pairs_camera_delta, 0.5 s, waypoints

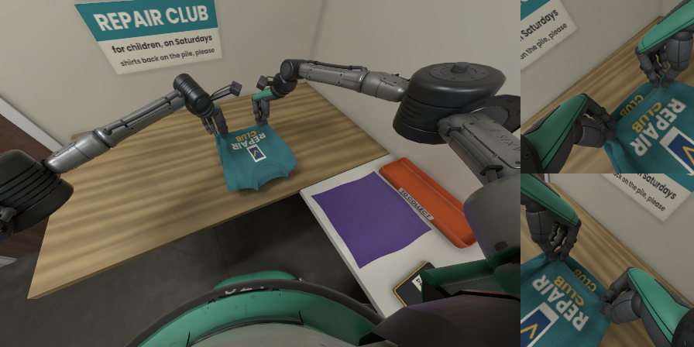R -2 -196 655, -8 72 69, -66 -56 50, 1, tips 12 35 125, 20 50 125, 3 54 126, -13 48 122, -28 49 109. L -131 -147 617, 17 62 76, 20 74 -65, 0, tips 19 -37 125, 25 -52 126, 5 -52 125, -13 -47 122, -28 -49 109. Base. Head -9 49. Camera 529, 1 -59 -81

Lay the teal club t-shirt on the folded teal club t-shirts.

R: position x=-12 y=-7 z=+32 rotation rx=-1.0 ry=+0.9 rz=-1.4 grip=-1 thumb thumb_x=+7 thumb_y=+33 thumb_z=-15 index index_x=+0 index_y=-18 index_z=-8 middle middle_x=+1 middle_y=-10 middle_z=-5 ring ring_x=+0 ring_y=+0 ring_z=+0 little little_x=+0 little_y=+1 little_z=+0 | L: position x=-12 y=-7 z=+31 rotation rx=-1.5 ry=+0.3 rz=+0.1 thumb thumb_x=+0 thumb_y=-34 thumb_z=-17 index index_x=-6 index_y=+18 index_z=-8 middle middle_x=+0 middle_y=+8 middle_z=-4 ring ring_x=+0 ring_y=+0 ring_z=+0 little little_x=+0 little_y=+0 little_z=+0 | base forward=+0 left=+0 turn_left=+0.0
